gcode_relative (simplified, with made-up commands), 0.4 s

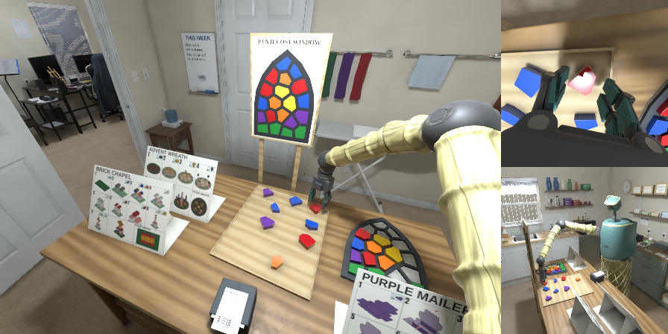R 892 -339 930, -1 0 -100, -71 -70 0, 60. Base. Head 0 33. Camera 140 -1 1627, 83 0 -55, 0 -100 0

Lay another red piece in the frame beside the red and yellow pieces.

G91 G1 X2.0 Y2.8 Z-11.4
